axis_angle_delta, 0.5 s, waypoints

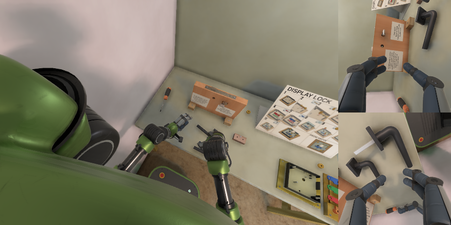R 379 -42 85, 15 23 -96, -91 42 -4, 36, tips 0 -27 145, 12 26 146, -12 26 147. L 433 93 126, 89 -42 -18, -20 0 -98, 36, tips 0 27 145, 12 -26 147, -12 -26 146. Base. Camera 89 30 825, 43 22 -88, 46 -89 0

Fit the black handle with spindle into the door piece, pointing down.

right position: -3.5 0.3 -1.1; rotation: -0.55 0.23 0.80 27.6; gripper: 3.6; thumb: 0.0 0.0 0.0; index: 0.0 0.0 0.1; middle: 0.0 0.0 0.0
left position: -0.9 0.8 -0.1; rotation: 0.74 -0.48 -0.46 31.1; gripper: 3.6; thumb: 0.0 0.0 0.0; index: 0.0 -0.1 0.0; middle: 0.0 0.0 0.0
base: 0.0 0.0 0.0
